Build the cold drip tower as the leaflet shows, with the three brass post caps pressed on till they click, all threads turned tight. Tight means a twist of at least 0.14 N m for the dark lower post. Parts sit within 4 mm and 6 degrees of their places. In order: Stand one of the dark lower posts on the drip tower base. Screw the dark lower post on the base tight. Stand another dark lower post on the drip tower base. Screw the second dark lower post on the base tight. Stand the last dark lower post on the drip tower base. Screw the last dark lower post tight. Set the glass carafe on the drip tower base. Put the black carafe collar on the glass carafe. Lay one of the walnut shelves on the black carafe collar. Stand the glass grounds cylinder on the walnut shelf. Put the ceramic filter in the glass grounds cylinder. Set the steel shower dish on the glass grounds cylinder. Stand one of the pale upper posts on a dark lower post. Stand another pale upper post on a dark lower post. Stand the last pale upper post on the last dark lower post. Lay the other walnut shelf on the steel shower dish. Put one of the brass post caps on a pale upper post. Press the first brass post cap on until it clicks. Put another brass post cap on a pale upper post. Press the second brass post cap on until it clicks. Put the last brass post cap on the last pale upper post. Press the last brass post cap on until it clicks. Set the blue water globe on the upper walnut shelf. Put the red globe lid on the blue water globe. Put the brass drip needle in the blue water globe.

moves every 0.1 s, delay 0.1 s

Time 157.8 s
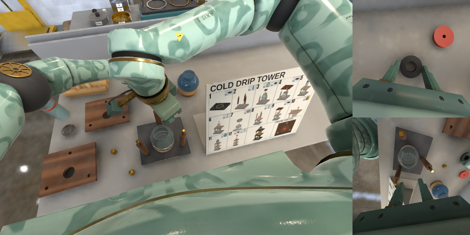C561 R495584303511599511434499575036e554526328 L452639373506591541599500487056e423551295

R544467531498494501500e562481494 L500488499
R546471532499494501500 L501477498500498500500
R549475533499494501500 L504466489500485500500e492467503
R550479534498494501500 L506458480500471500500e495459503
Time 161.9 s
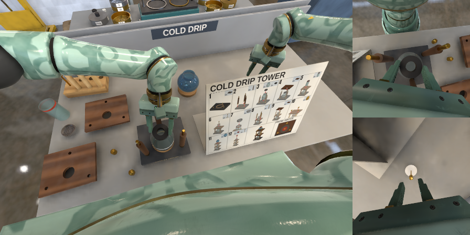C561 R585617368498600500407498537036e613539305 L485610296495591460401501513056e423535297

hold
L500500500
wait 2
L500500499500500500515
hold
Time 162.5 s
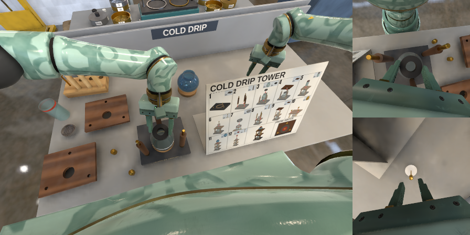C561 R585617368498600500407498537036e613539305 L485610297495591460401501513059e423536297

hold
L500499500
L499495500
L499485500
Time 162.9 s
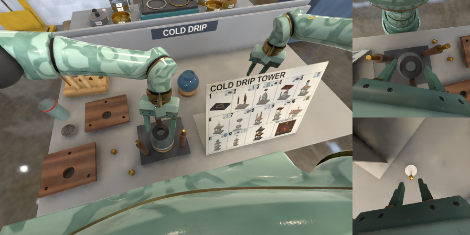C561 R585617368498600500407498537036e613539305 L484609296495591459401501513071e422535297

L496478502501501500500
L487476507501502499500
L473479513502506499517
L457485519505513499500
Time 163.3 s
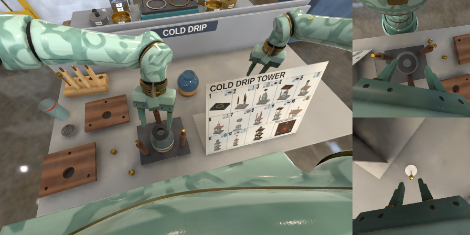C561 R585617368498600500407498537036e613539305 L478600300495592462401501517080e417528295

L445491520506518499500
L440497517507520498500
L438503512507521498500
L438508506507520498500
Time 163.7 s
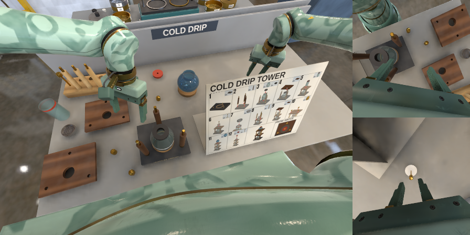C561 R585617368498600500407498537036e613539305 L454598307488596474410501544088e402520287

L439511499506520497500
L440514493506520496500
L442517488506520496500
L445519482506520496500
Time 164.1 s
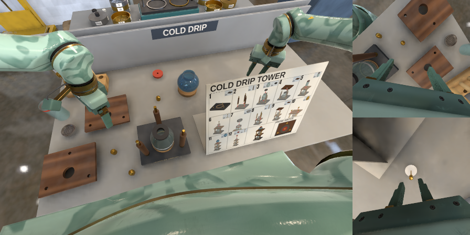C561 R585617368498600500407498537036e613539305 L428604305488598487427500569088e383519272

L449521477505520495500e460514449
L453524473504520494500e461526441
L457527469504520494500e467532436
L460529466504520494500e476528436
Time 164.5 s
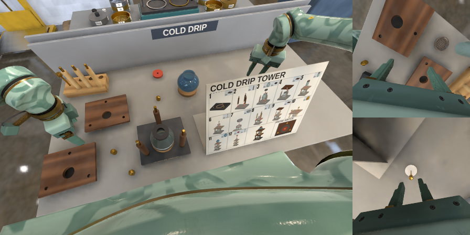C561 R585617368498600500407498537036e613539305 L407615294495600497452500587088e367529247

L466529466503518495500e485524442
L475529470502513496500e492517456
L483526478501508498500e497511474
L490521487500504499500e499508489
